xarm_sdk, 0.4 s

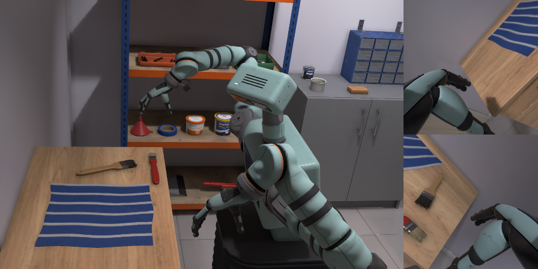R 401 -322 146, -1 0 -100, 100 0 -1, 81, tips 13 -10 103, 18 89 104, 3 90 105. L 296 399 197, 0 0 -100, -100 0 0, 81, tips 13 10 103, 18 -89 104, 3 -89 105. Base. Camera 490 1237 850, -15 -88 -45, -99 12 8
right.set_servo_cartesian([401.0, -322.0, 145.6, -179.7, 0.1, 90.0])
right.set_gripper_position(850)
right.move_thumb(12.6, -10.3, 103.3)
right.move_index(17.8, 89.0, 104.3)
right.move_middle(3.4, 89.6, 105.3)
left.set_servo_cartesian([295.6, 399.3, 197.4, 179.8, 0.0, -90.0])
left.set_gripper_position(850)
left.move_thumb(12.7, 10.3, 103.3)
left.move_index(17.8, -89.0, 104.3)
left.move_middle(3.5, -89.5, 105.3)
base.move(0.0, 0.0, 0.0)

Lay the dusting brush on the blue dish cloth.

right.set_servo_cartesian([400.9, -322.1, 145.2, -179.6, 0.1, 90.0])
left.set_servo_cartesian([309.6, 383.5, 186.5, 179.3, -2.2, -93.0])
base.move(0.0, 0.1, 0.0)
